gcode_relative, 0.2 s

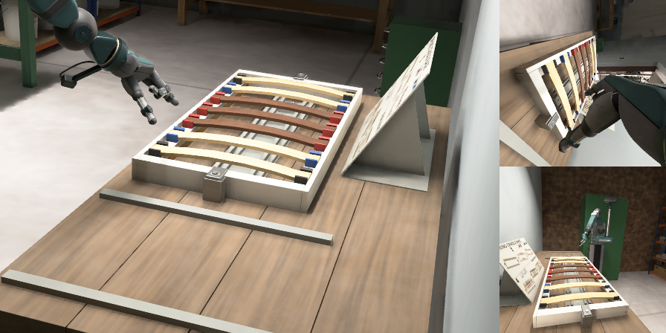R 550 -440 179, 1 -65 -76, 100 1 1, 71, tips 15 -12 123, 15 106 124, 6 44 74. Base. Camera -680 -944 649, 89 23 -40, 28 -96 7

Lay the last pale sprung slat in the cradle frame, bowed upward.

G91 G1 X-20.3 Y19.2 Z13.9 A0.0 B0.0 C0.0 S71.1
